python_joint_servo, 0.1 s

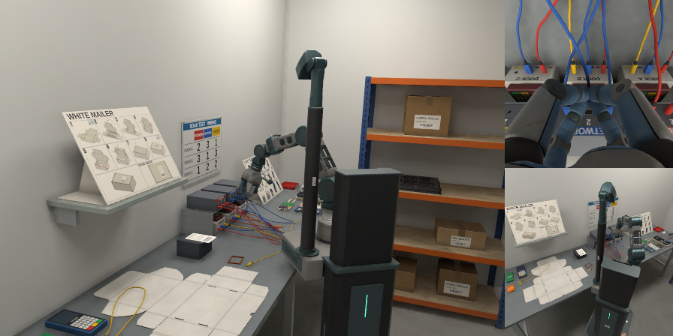R joints 23 -53 28 90 -11 42 -60, 623 240 159, 20 29 -94, -20 95 25, 4, tips 0 -9 155, 9 0 155, 0 15 158, -15 0 158. Torso joints 583. Base. Camera -1409 732 731, 95 -25 -20, -25 -97 3
arm.servo_j([0.393, -0.926, 0.493, 1.577, -0.199, 0.731, -1.054])
arm.gripper.move(0.004)
arm.move_thumb(0.000, -0.009, 0.155)
arm.move_index(0.009, 0.000, 0.155)
arm.move_middle(0.000, 0.015, 0.158)
arm.move_ring(-0.015, 0.000, 0.158)
torso.move(0.583)
base.move(0.000, 0.000, 0.000)

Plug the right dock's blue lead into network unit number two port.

arm.servo_j([0.387, -0.925, 0.497, 1.572, -0.195, 0.726, -1.049])
arm.gripper.move(0.000)
arm.move_thumb(0.000, 0.015, 0.138)
arm.move_index(-0.026, 0.000, 0.126)
arm.move_middle(0.000, -0.028, 0.124)
arm.move_ring(0.028, 0.000, 0.124)
